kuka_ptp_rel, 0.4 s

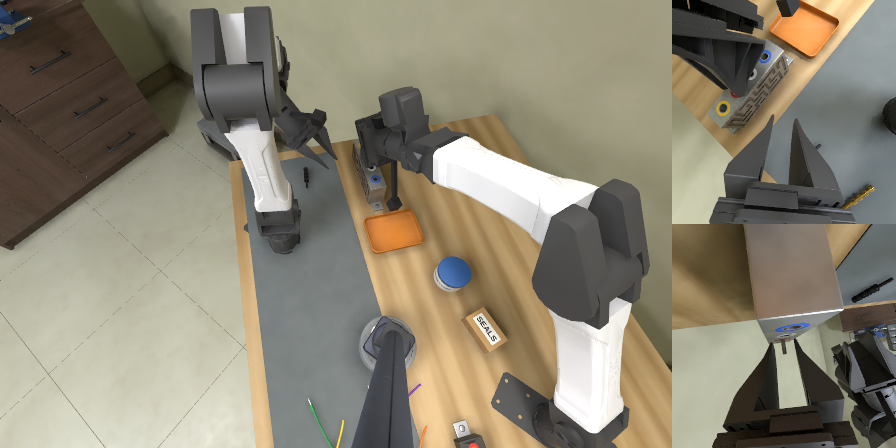R joints 65 41 73 12 93 2, 321 253 876, 38 71 -59, -88 47 -1, 26. L joints -40 2 126 72 56 27, 247 312 886, 13 -61 -78, -94 18 -30, 26. Camera -108 37 1426, 38 27 -88, 58 -81 0

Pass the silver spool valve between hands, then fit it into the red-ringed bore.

R: PTP_REL {A1 -0.08, A2 -1.65, A3 -0.43, A4 3.96, A5 0.06, A6 -0.06}
R: GRIP(35.1)
